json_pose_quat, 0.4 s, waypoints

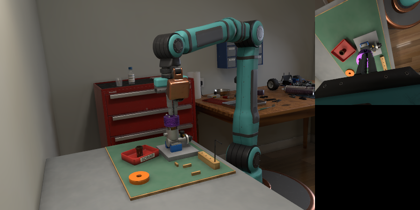R 495 217 158, 0 0 -100, -100 8 0, 5. Camera 803 1072 372, -28 -94 -20, -95 30 -8
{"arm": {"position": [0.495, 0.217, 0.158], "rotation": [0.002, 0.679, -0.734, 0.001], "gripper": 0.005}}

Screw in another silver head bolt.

{"arm": {"position": [0.495, 0.219, 0.158], "rotation": [-0.003, 0.188, -0.982, -0.001], "gripper": 0.000}}
